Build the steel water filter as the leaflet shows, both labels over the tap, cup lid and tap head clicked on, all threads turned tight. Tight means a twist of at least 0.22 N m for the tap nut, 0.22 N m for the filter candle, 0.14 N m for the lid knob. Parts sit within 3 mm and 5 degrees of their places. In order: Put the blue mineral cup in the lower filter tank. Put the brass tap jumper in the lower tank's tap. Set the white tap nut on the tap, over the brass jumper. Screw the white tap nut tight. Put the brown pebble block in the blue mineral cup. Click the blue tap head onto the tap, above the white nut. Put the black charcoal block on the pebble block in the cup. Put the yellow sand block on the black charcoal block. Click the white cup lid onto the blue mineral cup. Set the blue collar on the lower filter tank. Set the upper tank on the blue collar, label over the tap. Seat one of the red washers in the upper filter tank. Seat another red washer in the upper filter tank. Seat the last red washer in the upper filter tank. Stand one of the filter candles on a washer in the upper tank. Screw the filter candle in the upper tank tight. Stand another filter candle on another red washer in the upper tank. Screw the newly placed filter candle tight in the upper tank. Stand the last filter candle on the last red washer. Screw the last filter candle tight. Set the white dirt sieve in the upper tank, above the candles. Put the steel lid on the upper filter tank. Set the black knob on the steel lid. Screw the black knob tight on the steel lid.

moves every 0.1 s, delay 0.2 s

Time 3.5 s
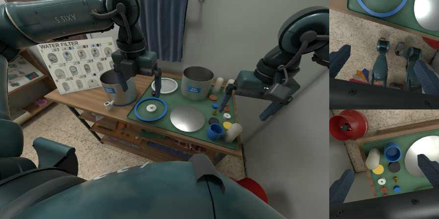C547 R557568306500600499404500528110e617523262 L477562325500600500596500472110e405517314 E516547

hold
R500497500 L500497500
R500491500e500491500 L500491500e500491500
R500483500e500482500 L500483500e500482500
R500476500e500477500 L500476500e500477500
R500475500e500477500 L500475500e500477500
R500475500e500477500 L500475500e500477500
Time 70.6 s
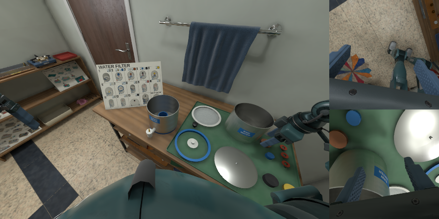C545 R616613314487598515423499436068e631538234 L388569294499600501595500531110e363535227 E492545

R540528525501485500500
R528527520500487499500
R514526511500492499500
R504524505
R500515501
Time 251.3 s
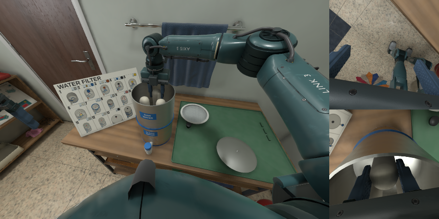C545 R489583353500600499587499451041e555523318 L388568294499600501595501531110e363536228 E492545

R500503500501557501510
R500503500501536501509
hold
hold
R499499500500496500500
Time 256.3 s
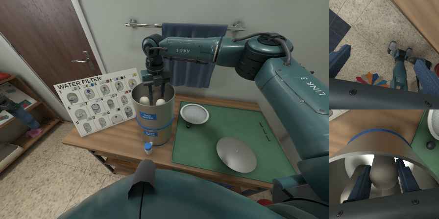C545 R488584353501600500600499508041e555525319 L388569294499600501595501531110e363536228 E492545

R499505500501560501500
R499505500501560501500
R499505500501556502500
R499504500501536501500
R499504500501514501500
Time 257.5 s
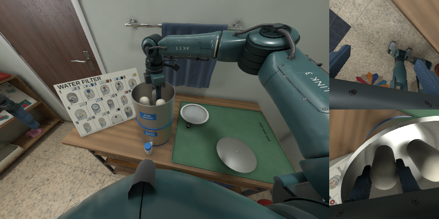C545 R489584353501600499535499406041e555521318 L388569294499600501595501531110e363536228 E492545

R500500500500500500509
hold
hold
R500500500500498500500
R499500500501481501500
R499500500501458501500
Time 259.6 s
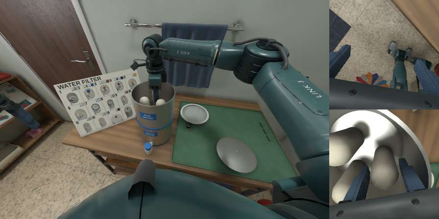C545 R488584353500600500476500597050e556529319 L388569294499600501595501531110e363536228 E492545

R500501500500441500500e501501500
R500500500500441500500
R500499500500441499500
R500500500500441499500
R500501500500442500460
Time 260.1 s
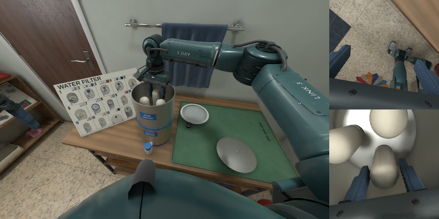C545 R488584353500600500403500524050e556530319 L388569294499600501595501531110e363536228 E492545

R500500500500461500460
R500500500500484500460
R500500500501497500490
R500500500501501500490
R500501500500520500490
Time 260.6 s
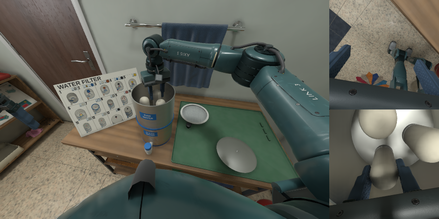C545 R488584353500600500410500457041e556532319 L388569294499600501595501531110e363536228 E492545

R500502500500543500500
R499503500500556500500
R499504500500559500500
R499505500500559501500e499496500
R499505500500559501500
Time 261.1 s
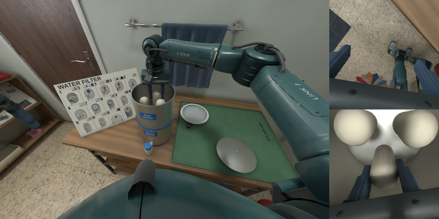C545 R488584353500600500404500529041e556531320 L388569294499600501595501531110e363537228 E492545

R499505500500560501500
R498505500500559501500
R498505500500559502500
R498505500500560502500
R498504500501559501500
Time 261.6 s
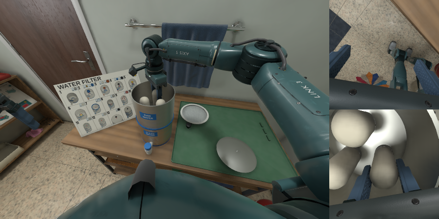C545 R488584353501600500471501596041e555529319 L388569294499600501595501531110e363537228 E492545

R497504500501560501500
R497504500501559501500
R497504500501560501500
R497504500501559501500e500494499
R497504500501560501500
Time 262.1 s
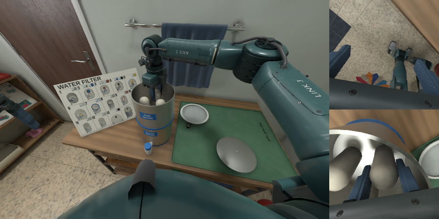C545 R488584353501600499578500562041e555528319 L388569294499600501595501531110e363537228 E492545

R497504500501560501500
R497504500501559501500
R497504500501559501500
R497504500501559501500
R497504500501560501500
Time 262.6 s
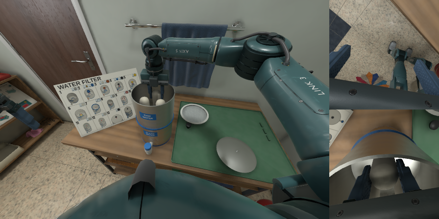C545 R488585353501600499591499459041e555525319 L388569294499600501595501531110e363537228 E492545

R497504500501558501500
R497504500501540501500
R497504500502517501500
hold
hold
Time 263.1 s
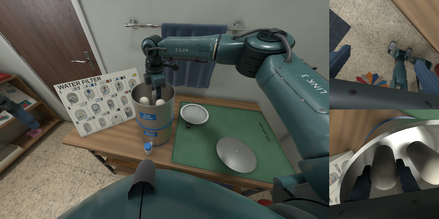C545 R488585353501600499534499406041e554523318 L388569294499600501595501531110e363537228 E492545

R500500500500500500500
hold
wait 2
R499500500500500500510
R500500500500500500509
R500500500
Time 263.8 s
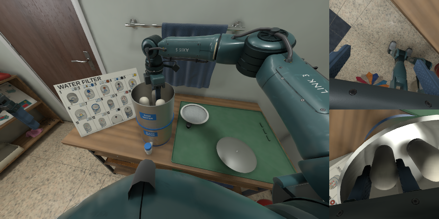C545 R488585352501600499534499406046e554523318 L388569294499600501595501531110e363537228 E492545

hold
hold
R499500500501484500500
R499499500501461500500
R499499500501446500500
R500500500500441500500
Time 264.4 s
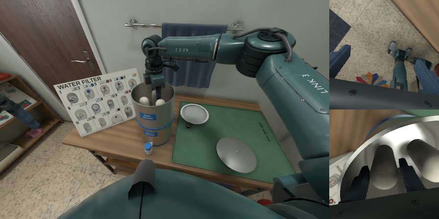C545 R488585352501600500549500413050e555524318 L388569294499600501595501531110e363536228 E492545

R500501500500440500500
R500500500500440499500
R500500500501441499500
R500500500501441500500
R500500500500441500500
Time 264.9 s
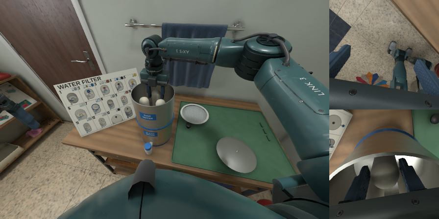C545 R488584352500600500599500512050e555527319 L388569294499600501595501531110e363536228 E492545

R500500500500440499500
R500500500500440499500
R500501500500440499500
R500500500500441500500
R500500500500441500500
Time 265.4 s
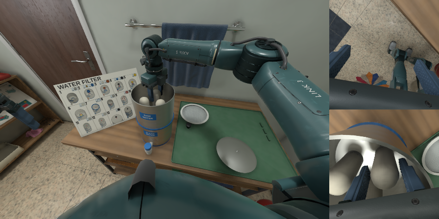C545 R488584352500600500544500590050e555529319 L388569294499600501595501531110e363536228 E492545

R500500500500441499500
R500501500500440499500
R500500500500441500500
R500500500500441500500
R500500500500441500500
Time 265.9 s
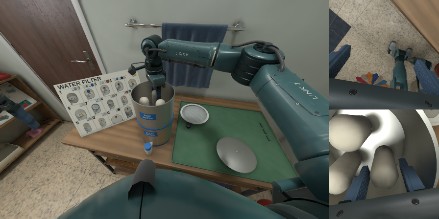C545 R488584353500600500432500574050e556531319 L388569294499600501595501531110e363536228 E492545

R500500500500441499500
R500500500501441499500
R500500500500441500460
R500500500500456500460e500498500
R500500500500479500460
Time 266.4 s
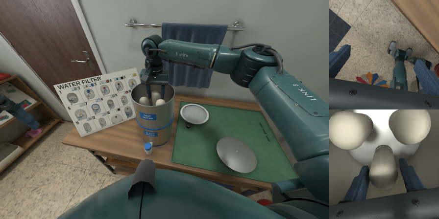C545 R488584353500600500403500474045e556532320 L388569294499600501595501531110e363536228 E492545

R499500500500494500490
R499500500500500500490
R499501500500516500490
R499503500500538500500
R499504500500553500500
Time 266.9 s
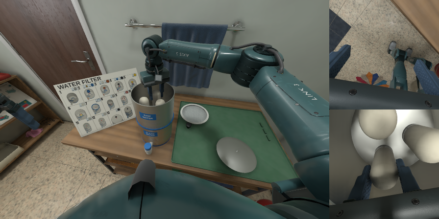C545 R488584353500600500409500459041e556532320 L388569294499600501595501531110e363537228 E492545

R499505500500559500500
R499505500500559501500
R499505500500560501500
R499505500500559501500
R499505500500560501500
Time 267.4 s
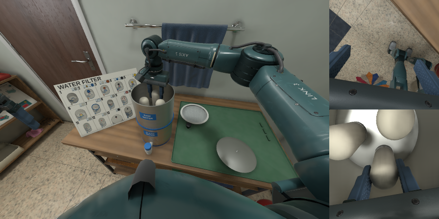C545 R488584353501600500415500552041e555531320 L388569294499600501595501531110e363537228 E492545

R499505500500559501500
R499505500500559501500e500498500
R499505500501559501500e502495499
R499505500501560502500
R499505500501559502500
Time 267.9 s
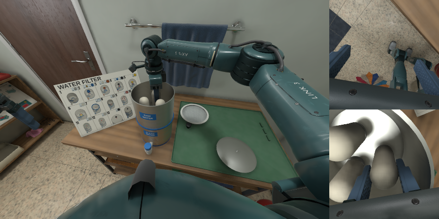C545 R488584353501600500505500600041e554529319 L388569294499600501595501531110e363537228 E492545

R499505500501558501500
R499505500501560501500
R499505500501560501500
R498505500500559501500
R498505500500558501500
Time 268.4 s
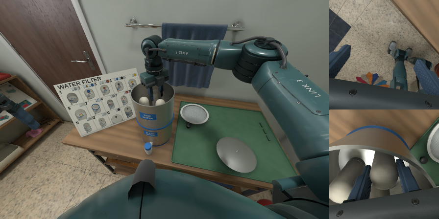C545 R488585353500600500591500542041e555528319 L388569294499600501595501531110e363537228 E492545

R498505500500559501500
R498505500500559501500
R498505500501560501500
R498505500501559502500e501494499
R498505500501543502500
